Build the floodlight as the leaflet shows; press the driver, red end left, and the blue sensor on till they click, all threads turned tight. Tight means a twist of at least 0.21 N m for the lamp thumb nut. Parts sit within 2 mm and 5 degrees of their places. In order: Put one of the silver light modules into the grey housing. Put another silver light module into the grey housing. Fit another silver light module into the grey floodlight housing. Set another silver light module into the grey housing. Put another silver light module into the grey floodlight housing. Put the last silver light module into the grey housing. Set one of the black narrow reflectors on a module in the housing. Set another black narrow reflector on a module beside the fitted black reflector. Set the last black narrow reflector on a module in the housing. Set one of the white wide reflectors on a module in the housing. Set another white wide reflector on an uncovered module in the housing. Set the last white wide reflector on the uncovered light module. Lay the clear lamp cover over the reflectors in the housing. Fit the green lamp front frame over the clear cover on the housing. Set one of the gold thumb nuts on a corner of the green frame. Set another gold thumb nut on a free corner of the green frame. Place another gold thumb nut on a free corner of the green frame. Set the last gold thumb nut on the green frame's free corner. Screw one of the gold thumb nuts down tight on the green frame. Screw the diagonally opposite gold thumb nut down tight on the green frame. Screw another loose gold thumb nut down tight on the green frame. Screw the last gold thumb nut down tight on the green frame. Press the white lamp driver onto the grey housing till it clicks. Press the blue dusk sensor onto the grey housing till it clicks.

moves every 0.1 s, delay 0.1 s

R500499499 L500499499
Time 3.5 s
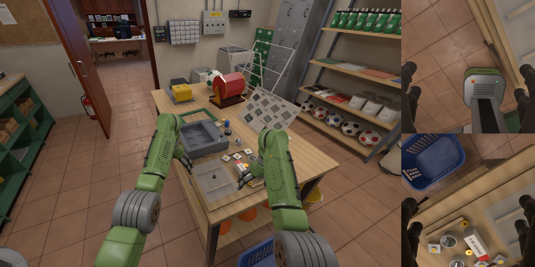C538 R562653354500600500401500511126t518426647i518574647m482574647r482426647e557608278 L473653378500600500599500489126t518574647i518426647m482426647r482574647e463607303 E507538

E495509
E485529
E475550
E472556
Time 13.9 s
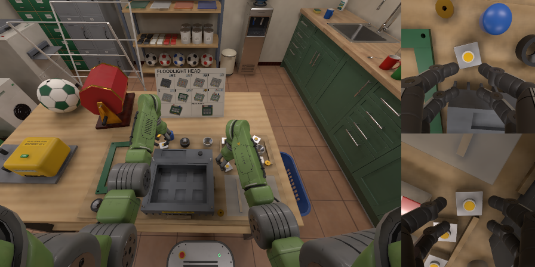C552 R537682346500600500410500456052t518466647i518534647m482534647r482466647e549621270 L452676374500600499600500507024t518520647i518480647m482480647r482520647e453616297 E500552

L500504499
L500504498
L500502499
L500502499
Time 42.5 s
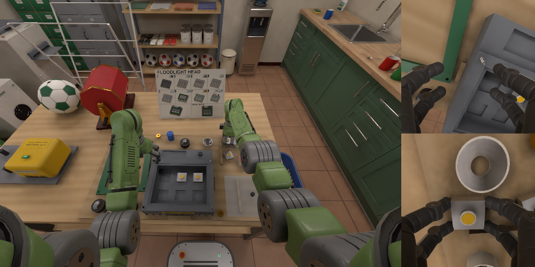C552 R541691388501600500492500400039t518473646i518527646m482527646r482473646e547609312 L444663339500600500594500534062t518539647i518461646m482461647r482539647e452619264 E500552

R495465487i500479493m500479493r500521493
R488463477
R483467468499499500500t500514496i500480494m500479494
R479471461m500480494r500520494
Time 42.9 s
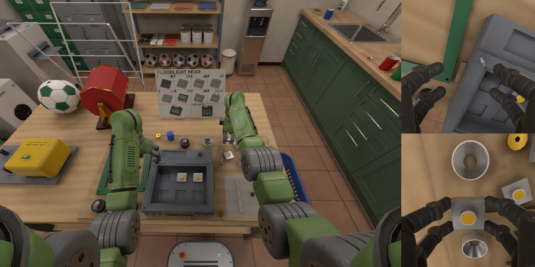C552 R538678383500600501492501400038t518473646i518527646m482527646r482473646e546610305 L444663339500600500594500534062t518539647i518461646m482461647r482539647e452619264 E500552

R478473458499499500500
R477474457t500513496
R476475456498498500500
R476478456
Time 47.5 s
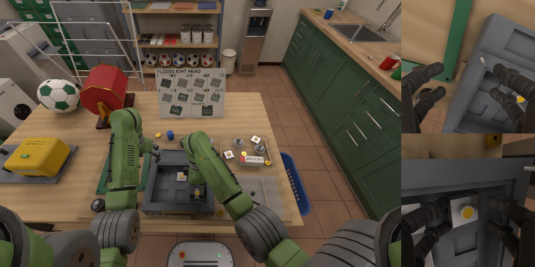C552 R500678310500594466500466406048t518468646i518532646m482532646r482468647e540619266 L444662339500600500594500534062t518539647i518461646m482461647r482539647e452618265 E500552

R501499498
hold
hold
R500494502 L496498498501499500500
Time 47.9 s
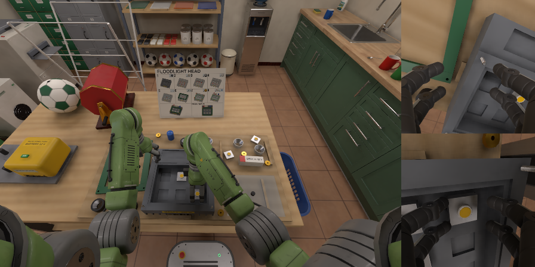C552 R500678309500594466500466406048t518468646i518532646m482532646r482468647e541619265 L444662339500600500594500534062t518539647i518461646m482461647r482539647e452618265 E500552

R500488504501500500500 L490497496501497500500
R501485503503500500500 L480497494500494500500
R501485501506500500500 L472498493500491500500
R503482501511500500500 L466500492500489500500
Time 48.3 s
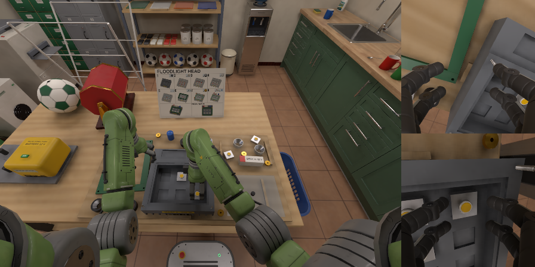C552 R500673310500595468499468405048t518468646i518532646m482532646r482468647e540617265 L438661338500600500592500540062t518539647i518461646m482461647r482539647e451618264 E500552

R506480503515500500500t500502500i500498500m500498500r500503500 L466501491500489500500
R510484507517501500500t500508500i500492500m500492500r500508500 L474501493500492501500
R515489512516501499500t500511500i500489500m500489500r500512500 L483501495500495501500
R523491519513501499500t500503500i500495499m500495499r500506499 L493500497
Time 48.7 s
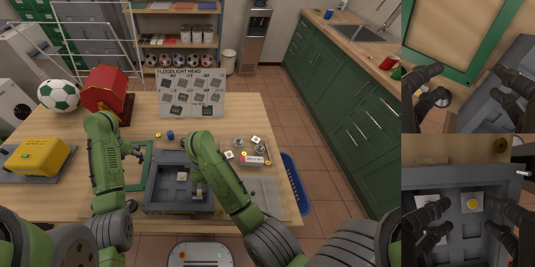C552 R503666314499599490499490401038t518473646i518528646m482528646r482473647e545618258 L426662335501600500586499552062t518539647i518461646m482461647r482539647e448618264 E500552

R530491527509501500500t500513496i500481494m500481494r500520493
R535490534504501500500t500503500i500497500m500497500r500503500 L501499500
R537490537501501499500t500507498i500491498m500491498r500509498
R538494538501502499500t500514495i500481492m500480492r500520492
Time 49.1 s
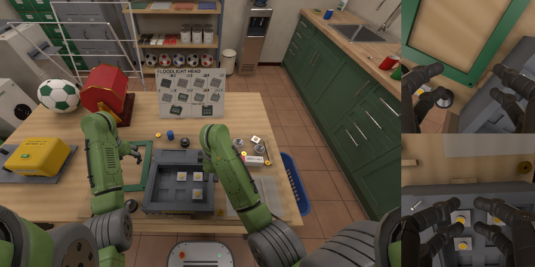C552 R515663327499600500497500400018t518482645i518516644m482516644r482485644e547618257 L424662335500600500585500553062t518539647i518461646m482461647r482539647e448618264 E500552

R539499539t500497502i500504502m500504502r500495502
R540505538500501500500
R540510538500502500500t500490504
R540513538
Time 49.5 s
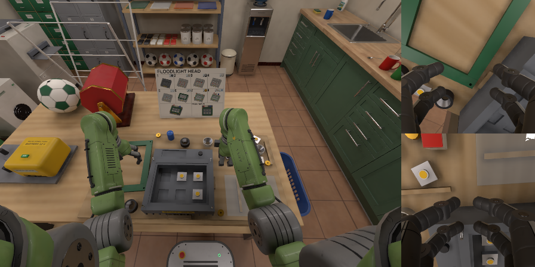C552 R532663343499600499495499400019t518481646i518516645m482517646r482484646e548616268 L424662335500600500585500553062t518539647i518461646m482461647r482539647e448618264 E500552

R539513539501502499500
R539512539
R539512539502501499500
R539513539502502500500
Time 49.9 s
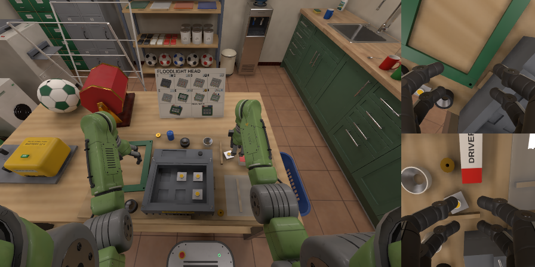C552 R548669360500600499493499400024t518480647i518519646m482520646r482480646e551616282 L424662335500600500585500553062t518539647i518461646m482461647r482539647e448618264 E500552

R539513538
R539512538
R538512538502502499500
R537511537
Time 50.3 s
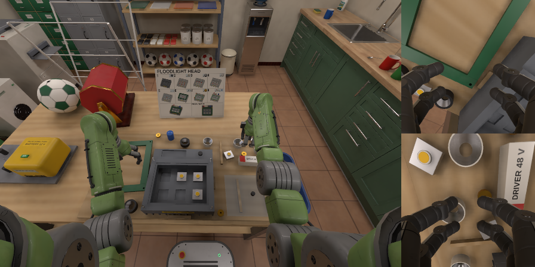C552 R564675376500600499491499400024t518480647i518520646m482520646r482480646e557613297 L424662335500600500585500553062t518539647i518461646m482461647r482539647e448618263 E500552

R534510534
R525507525501501500500
R516504516
R507502507
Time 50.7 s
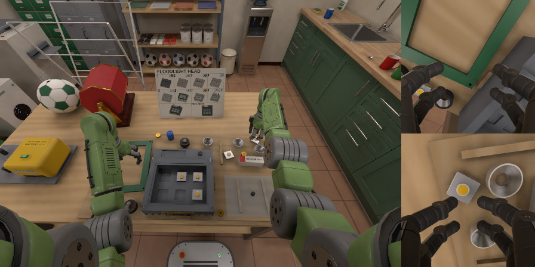C552 R576679388500600499489499401024t518480647i518520646m482520646r482480646e564605312 L424662335500600500585500553062t518539647i518461646m482461647r482539647e447618263 E500552

hold
hold
hold
hold
